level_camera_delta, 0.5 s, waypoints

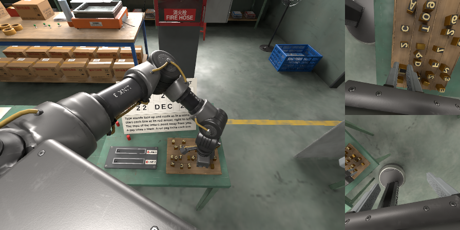R 463 348 119, 0 100 0, 88 0 -47, 110. L 127 684 290, 0 100 0, 14 0 99, 19. Base. Head 28 50. Camera 744, 0 77 64, 100 0 0

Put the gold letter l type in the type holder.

R500500500 L325484549500492499491 B500500500 E500500
